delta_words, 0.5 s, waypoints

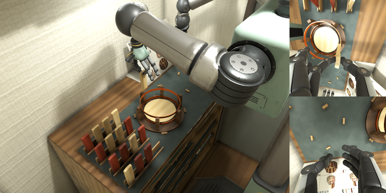R 167 752 1120, 0 100 0, -69 0 -72, 24, tips 0 -22 145, 23 20 146, 0 20 146, -23 20 146. L -49 688 915, 9 99 -7, -78 12 62, 5, tips 0 13 144, 23 -78 145, 0 -9 147, -23 -78 145. Base. Camera 951, -4 68 73, 100 5 0

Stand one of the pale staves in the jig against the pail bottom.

R right 0 open 1t500500500i500500500m500500500r500500500 L right 3 down 67 near 4 tipnear 1 ccw 1 tipright 1 close 5t500488495i500500500m500520490r500500499
